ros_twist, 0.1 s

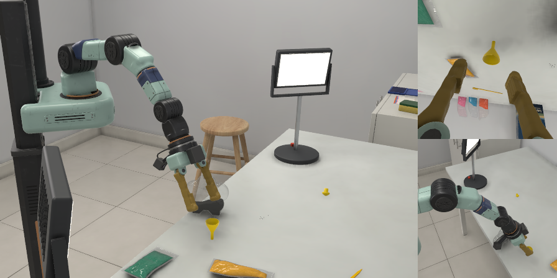R 305 -428 98, 25 -45 -86, 87 49 0, 59. Camera 39 -1380 622, 26 90 -35, 96 -28 1

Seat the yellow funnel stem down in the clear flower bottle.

twist: {linear: {x: 0.031, y: -0.016, z: -0.077}, angular: {x: 0.01, y: -0.01, z: -0.03}}
gripper: {position: 0.052}
